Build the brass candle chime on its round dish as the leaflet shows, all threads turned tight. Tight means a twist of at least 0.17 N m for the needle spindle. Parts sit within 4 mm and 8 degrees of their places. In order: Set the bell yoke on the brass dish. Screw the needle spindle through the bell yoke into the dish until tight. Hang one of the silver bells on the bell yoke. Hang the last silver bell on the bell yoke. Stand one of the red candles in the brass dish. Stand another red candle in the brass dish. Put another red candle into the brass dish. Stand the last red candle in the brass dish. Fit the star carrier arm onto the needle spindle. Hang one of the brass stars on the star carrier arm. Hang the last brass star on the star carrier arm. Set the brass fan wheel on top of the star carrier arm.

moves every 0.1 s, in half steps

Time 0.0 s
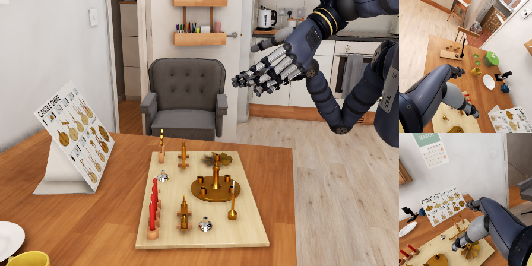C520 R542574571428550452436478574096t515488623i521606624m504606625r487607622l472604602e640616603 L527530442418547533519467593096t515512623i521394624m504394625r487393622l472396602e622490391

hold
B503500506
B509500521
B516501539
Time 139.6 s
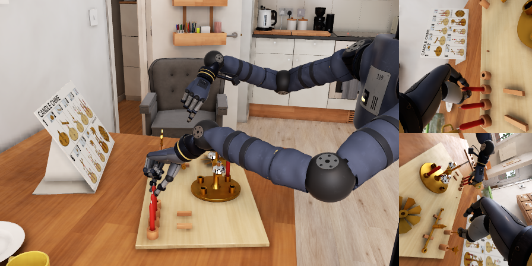C520 R494599564457590498490493401018t515523624i515570626m506543574r490540566l479539560e583580616 L472621476460588475564507423000t515464624i516442626m506456567r490460559l479460554e562580413

L500472500m500500497r500499498l500499498e495482494
L500456500
L503452500498498501500m500500497r500499498l500499498
L510450513
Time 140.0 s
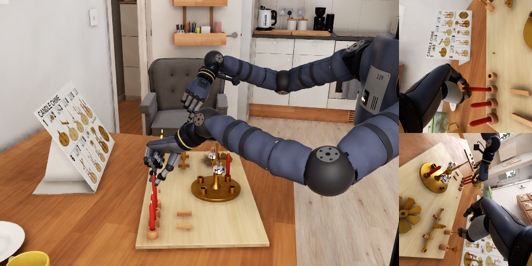C520 R494599564457590498490493401018t515523624i515570626m506543574r490540566l479539560e583580616 L472612476460588474564507424000t515464624i516442626m507456564r491459557l479459551e561576412

L520444530500496500500
L533446550t502489496m500499499r499498499
L545454566500494500500
L551464579500494500500
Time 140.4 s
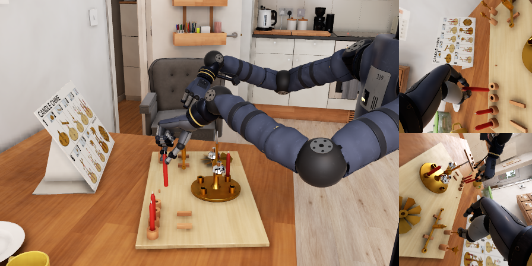C520 R494599564457590498490493401018t515523624i515570626m506543574r490540566l479539560e583580616 L480602488460588473567507426000t515464624i516442626m507455563r490457556l478459551e558573416

L554474582499494498500
L555484584499494498500e481494554
L555492584500492500500e483498558
L555498584500492500500e485502564
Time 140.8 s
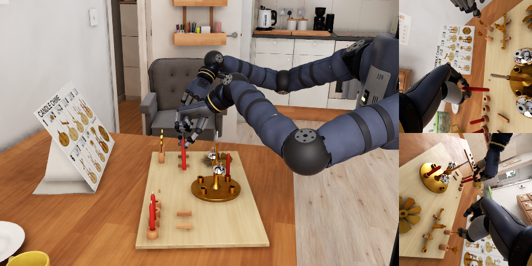C520 R494599564457590498490493401018t515523624i515570626m506543574r490540566l479539560e583580616 L492599506462588471571507430000t515464624i516442626m507455563r490457556l478459551e554573427

L556506585500494500500
L551516579500496500500
L543532565500496500500
L530538543
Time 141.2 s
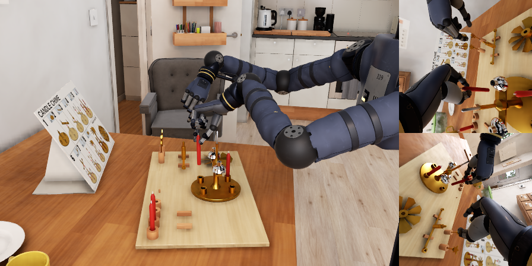C520 R494599564457590498490493401018t515523624i515570626m506543574r490540566l479539560e583580616 L502603521463588470573507432000t515464624i516442626m507455563r490457556l478459551e553576440

L514538519
L504528505
L499514498500500500500t503490497
hold
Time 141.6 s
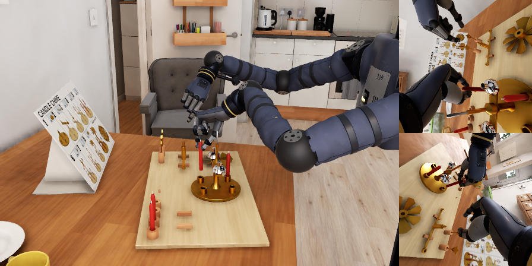C520 R494599564457590498490493401018t515523624i515570626m506543574r490540566l479539560e583580616 L503608523463588470573507432000t516464624i516442626m507455563r490457556l478459551e554579443

hold
hold
L502500499501500502500
L502502496505500504500
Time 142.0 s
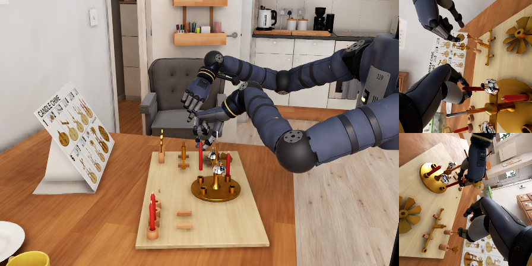C520 R494599564457590498490493401018t515523624i515570626m506543574r490540566l479539560e583580616 L503608523463588470573508432000t516464624i516442626m507455563r490457556l478459551e554579442

L502508496505500504500
L500510497
L500512500
L500512500
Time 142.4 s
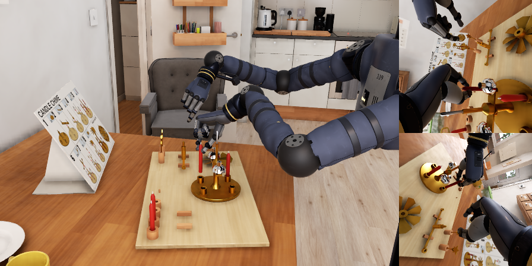C520 R494599564457590498490493401018t515523624i515570626m506543574r490540566l479539560e583580616 L503611522462588472573510432000t516464624i516442626m507455563r490457556l478459551e555581441

L500512500
L500510500
L500510500
L500510500
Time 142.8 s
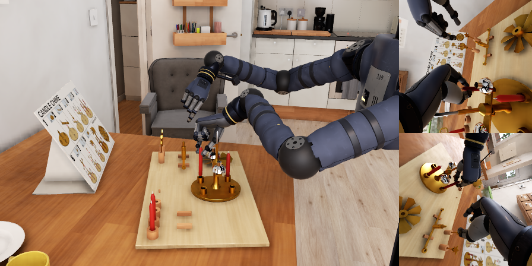C520 R494599564457590498490493401018t515523624i515570626m506543574r490540566l479539560e583580616 L503613522462588472573510432000t516464624i516442626m507455563r490457556l478459551e556582441

L500510500
L502512499
L502510499
L500508500t500490497i501511496
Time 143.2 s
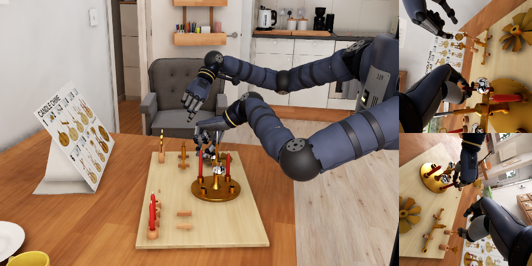C520 R494599564457590498490493401018t515523624i515570626m506543574r490540566l479539560e583580616 L503615522462588472573510432000t516464624i516442626m507455563r490457556l478459551e556583441

L500508500
L500508500
L500508500
L500510500
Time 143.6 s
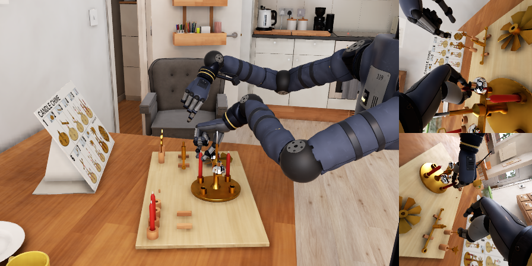C520 R494599564457590498490493401018t515523624i515570626m506543574r490540566l479539560e583580616 L503617522462588472573510432000t515464624i516443626m507455563r490457556l478459551e557584441

L500510500e499498498
L500506500
L499504498
L502504499
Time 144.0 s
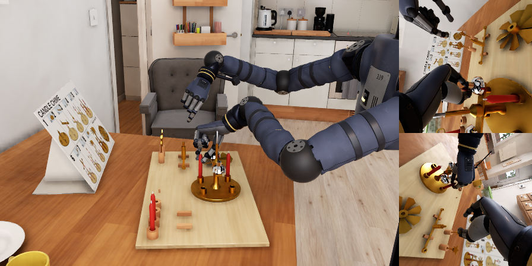C520 R494599564457590498490493401018t515523624i515570626m506543574r490540566l479539560e583580616 L503619522462588472573510432000t515464624i516443626m507455563r490457556l478459551e557584441

L502504499
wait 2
Lt501495499i501505499
Lt501500500i500501500
Lt500501500i500499500
Lt500503500i500498500
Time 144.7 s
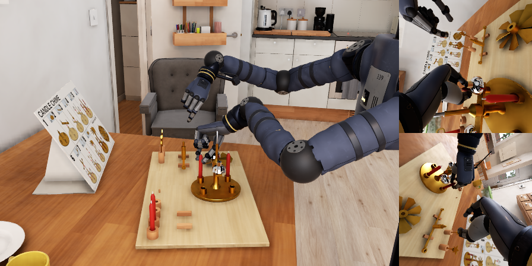C520 R494599564457590498490493401018t515523624i515570626m506543574r490540566l479539560e583580616 L503619522462588472573510432003t515466625i516441626m507455563r490457556l478459551e557584441

Lt500504500i499496500
Lt500507500i499493500m500500502r500501502l500501502
Lt500505500m500503504r500503503l501503503
Lm500500505r500502506l500502505
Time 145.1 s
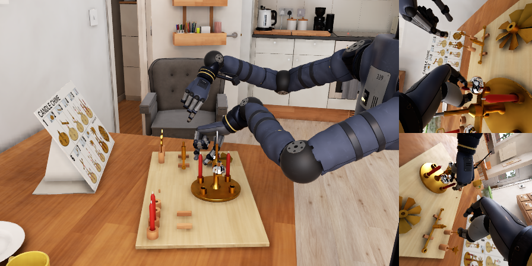C520 R494599564457590498490493401018t515523624i515570626m506543574r490540566l479539560e583580616 L503619522462588472573510432011t515472625i515434626m507457566r490460559l479461553e557584440

Lm500500504r500501504
Lm500498505l500500502
Li500501499m500500506r500500502l501500502
Lr500500502
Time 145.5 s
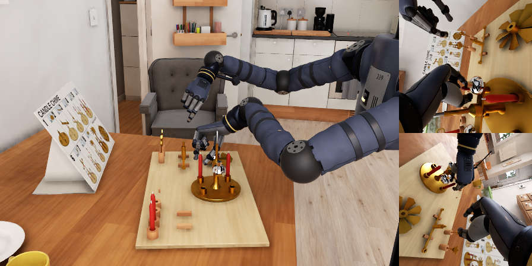C520 R494599564457590498490493401018t515523624i515570626m506543574r490540566l479539560e583580616 L503619522462588472573510432012t515472625i515434625m507456572r490460563l479461557e557584440

Lm499501503r500500502l501500502
Lr500500502
L500490500r500500502l500500502
L500470500r500500502
L498454501
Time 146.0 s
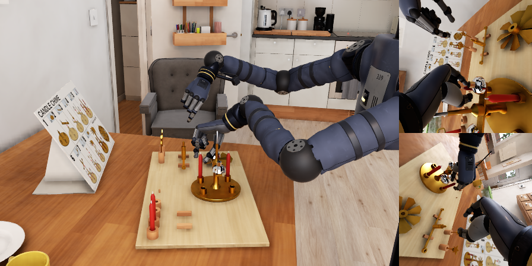C520 R494599564457590498490493401018t515523624i515570626m506543574r490540566l479539560e583580616 L503616522462588472573510432012t515472625i515434625m506457574r490460566l479461560e556583441

L492448503500502500500
L473450500500504500500
L440454493500506500500
L421462474500508500500t500501500i500499500
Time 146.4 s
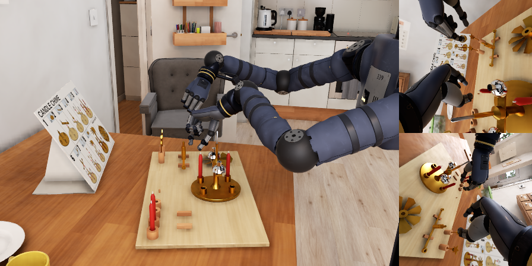C520 R494599564457590498490493401018t515523624i515570626m506543574r490540566l479539560e583580616 L496606522461588473571510430012t515472625i515434625m506457574r490460566l479461560e554577441

L420470453499508498500e490464473
L425478433499510498500
L431484421500510500500
L441492414500510500500
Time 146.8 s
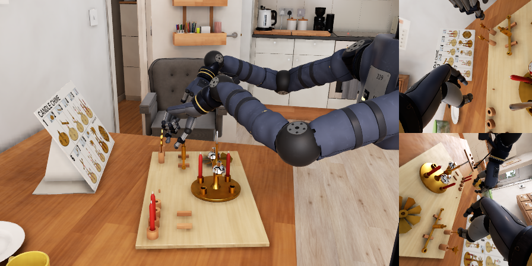C520 R494599564457590498490493401018t515523624i515570626m506543574r490540566l479539560e583580616 L480601509460588474566508426013t515473625i515434625m506457574r490460566l479461560e553571433

L447494410500510500500
L455500406500510500500
L460504403500510500500
L471512402499510498500
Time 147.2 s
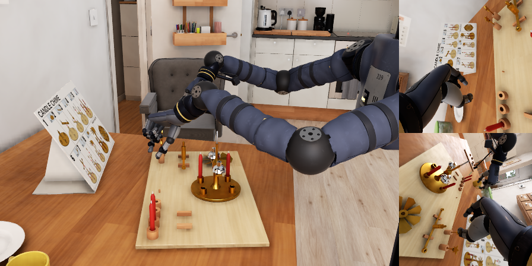C520 R494599564457590498490493401018t515523624i515570626m506543574r490540566l479539560e583580616 L470601489458588477560508421013t515473625i515434625m506457574r490460566l479461560e555570421

L482516399497510500500e525494434
L499524406498510501500
L519530416500508500500
L528536437
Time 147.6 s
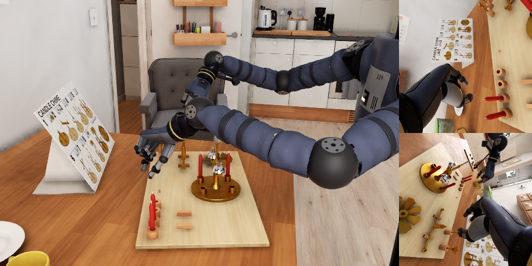C520 R494599564457590498490493401018t515523624i515570626m506543574r490540566l479539560e583580616 L469606469457588479555507417013t515473625i515434625m506457574r490460566l479461560e562571407

L522536466500504500500
L513528490
L504514499
hold
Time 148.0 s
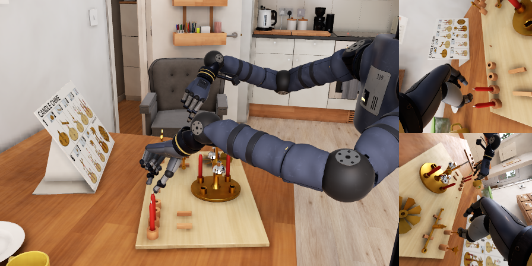C520 R494599564457590498490493401018t515523624i515570626m506543574r490540566l479539560e583580616 L472611465456588480553507416013t515473625i515434625m506457574r490460566l479461560e566574402

hold
hold
L500514500
L500530500499500498500
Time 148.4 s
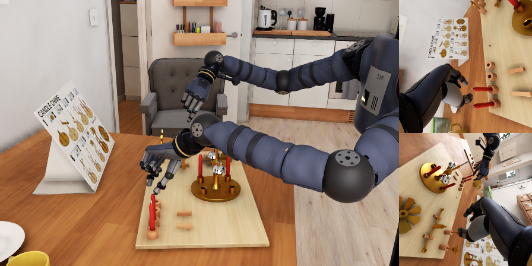C520 R494599564457590498490493401018t515523624i515570626m506543574r490540566l479539560e583580616 L472614465457588480553507416013t515473625i515434625m506457574r490460566l479461560e566574402

L500538500
L500536500t501498500i500502500
L502530499t500494499i500503500m500500499r500500499l500500499
L500520500t500498500i500501500m501500500r501500500l501500500
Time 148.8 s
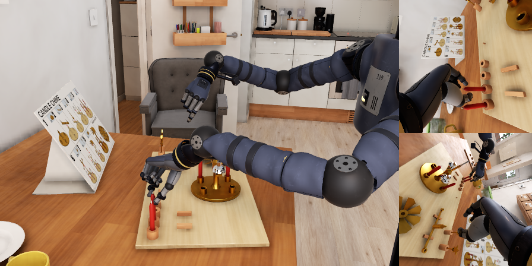C520 R494599564457590498490493401018t515523624i515570626m506543574r490540566l479539560e583580616 L472620465457588480553506416009t515470624i515435625m506457574r490460566l478461559e566577404

L500512500r500500501
Lm500500501r500500501
hold
Lt500496500i500503500
Lt500494500i500504500
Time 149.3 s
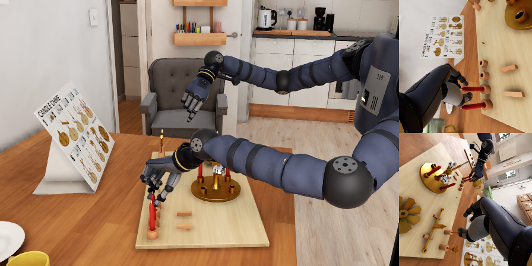C520 R494599564457590498490493401018t515523624i515570626m506543574r490540566l479539560e583580616 L472622465457588480553506416007t515469625i515436625m506457574r490460566l479461560e566578404

Li500504500
Lt500495500i500504500
Lt500495500i500504500
Lt500497500i500505500
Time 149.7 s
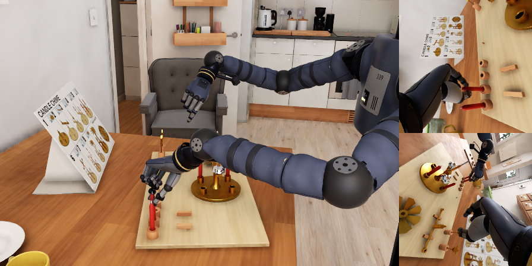C520 R494599564457590498490493401018t515523624i515570626m506543574r490540566l479539560e583580616 L472621465457588480553506416001t515464625i515440626m506457574r490460566l479461560e566578404

Lt501496499i501504499m500500499r500500499
Lt501492497i501508497m500500497r500500497l500500498
Lt501489496i501509496l500500497
Lt501490496m500500497r500500497l501500497
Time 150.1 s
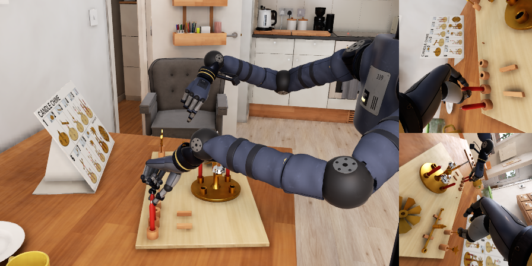C520 R494599564457590498490493401018t515523624i515570626m506543574r490540566l479539560e583580616 L472622465457588480553506416000t515463624i516441625m506457572r490460564l479461557e566578404

Lt501489496i502510497m500500497r500500497l501500497
Lt501489497m500500497r500500497
Lm500500497r500500497l500500498
L500496500m500500497r500500497l500500498
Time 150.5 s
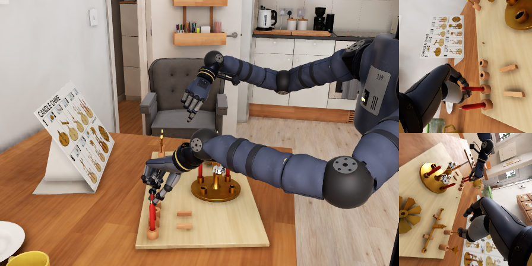C520 R494599564457590498490493401018t515523624i515570626m506543574r490540566l479539560e583580616 L472622465457588480553506416000t515463624i516441625m506456568r491460560l479461554e566578404

L500480500
L500460500m500500497r500499498l500499498
L503448500
L508442504500502500500
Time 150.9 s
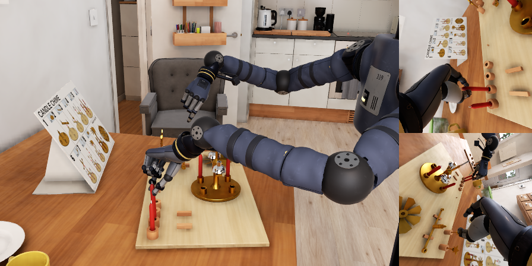C520 R494599564457590498490493401018t515523624i515570626m506543574r490540566l479539560e583580616 L473613465457588480553507416000t515463625i516441626m507456565r491459558l479460552e566575403

L523434518500504500500m500499498r499499498l500499499
L540426533500506500500e498468487
L555426544500508500500
L566430548502508499500r500498499l500499499
